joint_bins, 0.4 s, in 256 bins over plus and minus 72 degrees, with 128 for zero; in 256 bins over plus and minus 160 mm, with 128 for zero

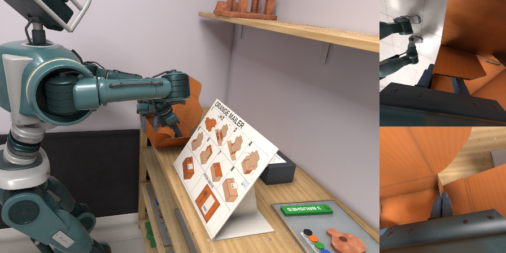R joints 93 14 -112 94 59 -71 101, 531 -32 878, 52 -9 -85, -17 -99 0, 2. L joints 67 40 -77 87 89 -79 127, 479 148 838, -10 -29 -95, 99 -14 -6, 43. Torso joints 377. Base. Camera -115 -1083 1408, 51 77 -37, 85 -53 8

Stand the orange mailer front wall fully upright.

128 128 127 130 125 128 131 0 128 128 128 128 128 128 128 93 129 128 128 128
